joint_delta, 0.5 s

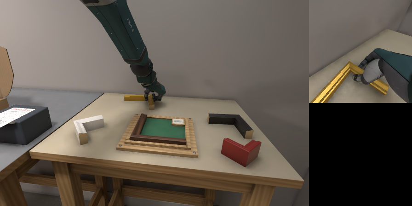R joints 7 74 63 2 62, 816 -59 19, 38 49 -79, 58 -79 -21, 12, tips 16 28 124, 15 67 125, 6 44 74. Torso joints 730. Camera 98 -302 296, 89 28 -36, 31 -95 2

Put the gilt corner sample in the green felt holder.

R492508452584421488t500505499i500495499m500500497
